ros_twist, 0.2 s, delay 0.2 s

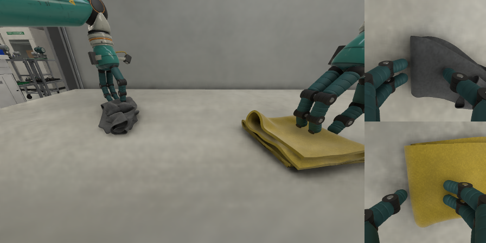R 404 -261 834, -3 21 -98, -16 96 21, 51, tips 0 -34 146, 12 33 147, -12 33 147. L 606 212 831, -10 -13 -99, -62 -77 16, 49, tips 0 34 145, 12 -33 147, -12 -33 147. Base. Head 0 25. Camera 188 0 940, 91 0 -42, 0 -100 0

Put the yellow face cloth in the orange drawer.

right_twist: {linear: {x: 0.000, y: 0.005, z: -0.016}, angular: {x: 0.00, y: 0.00, z: 0.00}}
right_gripper: {position: 0.051}
right_thumb: {thumb_x: 0.000, thumb_y: 0.000, thumb_z: 0.000}
right_index: {index_x: 0.000, index_y: 0.000, index_z: 0.000}
right_middle: {middle_x: 0.000, middle_y: 0.000, middle_z: 0.000}
left_twist: {linear: {x: 0.000, y: -0.005, z: -0.011}, angular: {x: 0.00, y: 0.00, z: 0.00}}
left_gripper: {position: 0.049}
left_thumb: {thumb_x: 0.000, thumb_y: 0.000, thumb_z: 0.000}
left_index: {index_x: 0.000, index_y: 0.000, index_z: 0.000}
left_middle: {middle_x: 0.000, middle_y: 0.000, middle_z: 0.000}
cmd_vel: {linear: {x: 0.000, y: 0.000}, angular: {z: 0.00}}
head: {pan: 0.00, tilt: 0.00}
